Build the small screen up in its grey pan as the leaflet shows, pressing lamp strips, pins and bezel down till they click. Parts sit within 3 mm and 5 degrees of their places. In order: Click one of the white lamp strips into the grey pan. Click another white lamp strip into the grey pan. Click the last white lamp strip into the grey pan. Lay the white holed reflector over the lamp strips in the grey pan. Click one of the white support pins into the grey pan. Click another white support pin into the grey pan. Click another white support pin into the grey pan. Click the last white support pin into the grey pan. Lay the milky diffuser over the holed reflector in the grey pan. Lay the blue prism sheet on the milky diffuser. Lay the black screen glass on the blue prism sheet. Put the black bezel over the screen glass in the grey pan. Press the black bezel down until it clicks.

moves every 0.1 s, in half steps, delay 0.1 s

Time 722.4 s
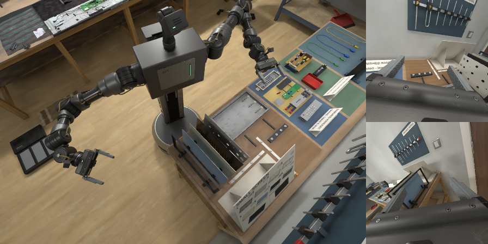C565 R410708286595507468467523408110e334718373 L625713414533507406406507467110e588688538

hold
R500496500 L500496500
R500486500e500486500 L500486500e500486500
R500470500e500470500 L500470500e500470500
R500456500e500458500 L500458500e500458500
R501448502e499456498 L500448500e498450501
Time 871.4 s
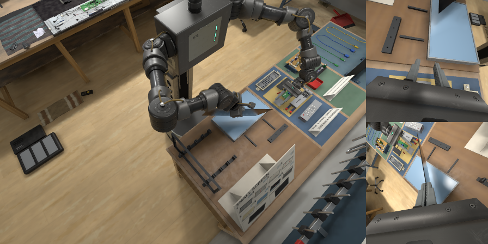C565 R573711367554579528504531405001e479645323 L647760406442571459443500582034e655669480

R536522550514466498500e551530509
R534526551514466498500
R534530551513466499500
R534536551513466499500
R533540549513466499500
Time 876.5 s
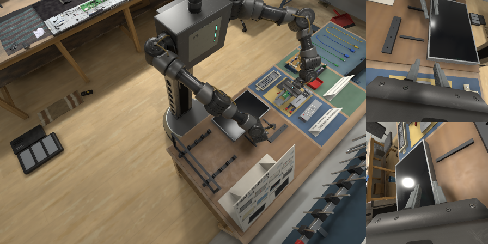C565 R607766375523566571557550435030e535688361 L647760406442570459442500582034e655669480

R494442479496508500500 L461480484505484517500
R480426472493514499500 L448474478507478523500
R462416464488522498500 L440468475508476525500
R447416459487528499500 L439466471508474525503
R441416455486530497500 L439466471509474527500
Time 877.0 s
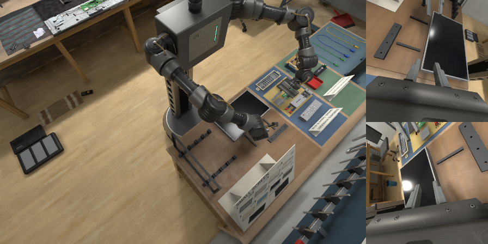C565 R604752369531570565550546427030e523674344 L637755402438563454432486572034e656671484

R439418456486532497500 L441468472509474527500
R440422458486532497500 L444468473507474527500
R440422458484532498503 L442470474507474527500
R440422458485530500500 L441468472507474527500
R439420456487530499500 L441468472509474527500
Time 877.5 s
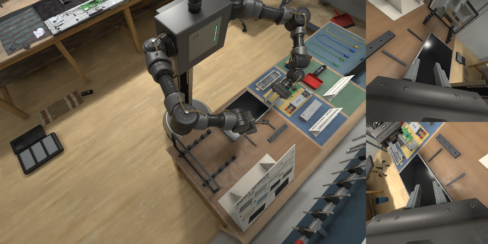C565 R588731357548576543527534410030e493660325 L622746394436552443423463553037e656676490

R437422457487530499500 L443468471509474527500
R439422456484532498500e421440491 L443468471509474527500
R439422456484532498500e426438498 L443468471507474527500
R439424456485530500500 L444468473506474526503
R438424454485530500500 L444470473509474527500e495518493
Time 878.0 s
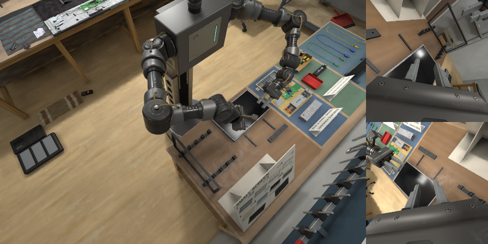C565 R572710346559579516499520402033e471645321 L607738387440542432425441531037e654682492

R438422454485532500500 L444470473509476527500
R435420453487532499500 L446470473508476525500
R436420455487532499500 L451472475507478523500
R439424456485530500500 L463480483505482517500
R445430460485528500500 L477486490503488512500
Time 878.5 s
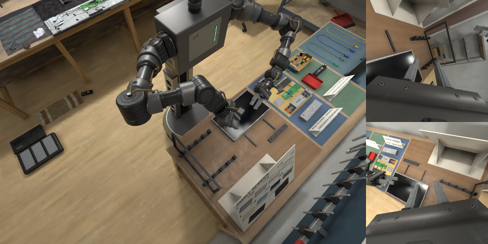C565 R553687333560578486469507405033e452629326 L591730379448534422437423508040e652688488

R457446470489522500500e471460518 L490494496
R474466483494514500500
R487484490
hold
hold
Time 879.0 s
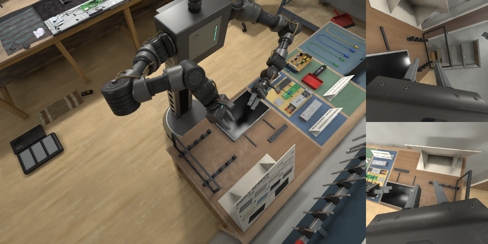C565 R545677327558577472456500410033e447623328 L589729378449533420440420505040e652689488

hold
hold
hold
B500500499
B500500490
B500500473
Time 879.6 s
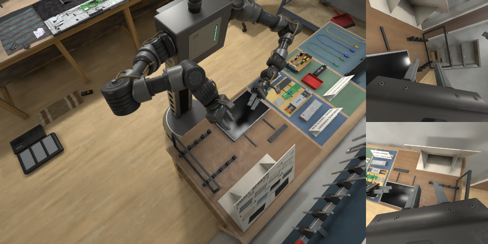C565 R545677327558577472456500410033e447623328 L589729378449533421440420505040e652689488

B500500455
R492500497 L494500496 B500500443
L492500497 B500500441
B500500447
B500500460
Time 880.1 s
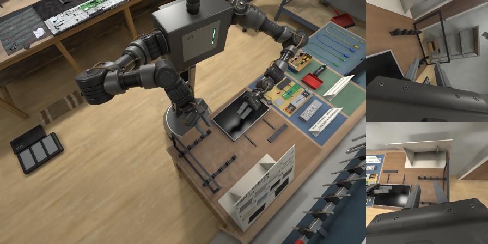C565 R514677320551577461439501421033e419624342 L568729362434533433442421518040e652689456

B500500478
R508498503 L508500503
R507500501
hold
hold
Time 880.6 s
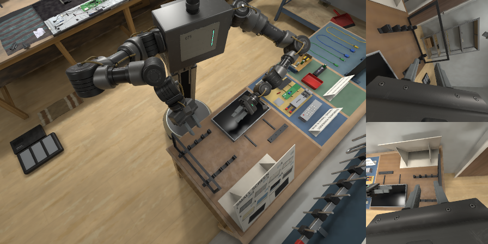C565 R509677321549577459436500423033e414623346 L565729360431533435443420520040e652689451

R497500499 L498498501
hold
hold
hold
L489498485500496506500
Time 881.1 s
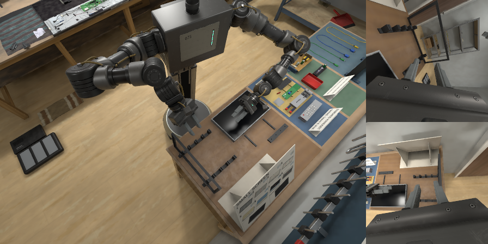C565 R509677320549577459436500423033e415623346 L564729360432533435443420520040e652689451

L474498463501492513500
L455496436502484521500
L441494414502480527500
L435494404501476530500
L434494402502476532500e421560428
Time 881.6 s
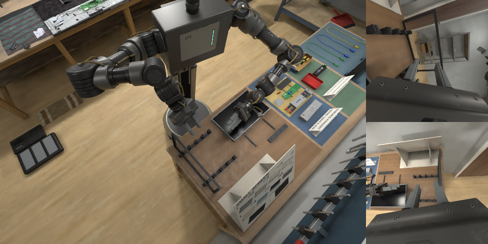C565 R509677320549577459436500423033e415623346 L555728345435523428455412513040e645697442

L435494404502474532500e414558432
L434492402502474532500e404556435
L434494402503474533500e395556439
L437494403503474533500e386550443
L438496406502476532500e381542447
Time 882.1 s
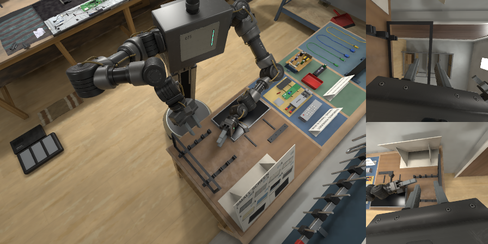C565 R509677320549577459436500423033e415623346 L536726317449507414483401502040e615714421

L443496413501478528500e382530453
L456496434500482522500
L472498457502486514500
L490498480
L498500494
